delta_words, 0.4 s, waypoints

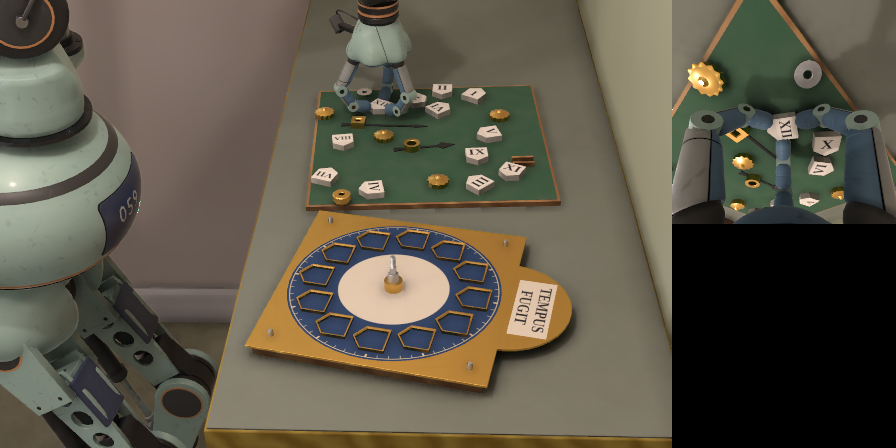R 26 771 1396, -1 100 -1, 97 1 23, 28, tips 0 -22 132, 19 11 132, -19 10 132. Base. Camera 781, -3 57 82, 100 5 0

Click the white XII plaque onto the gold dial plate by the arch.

R up 13 close 15t500505497i494496496m506497496 B500500500
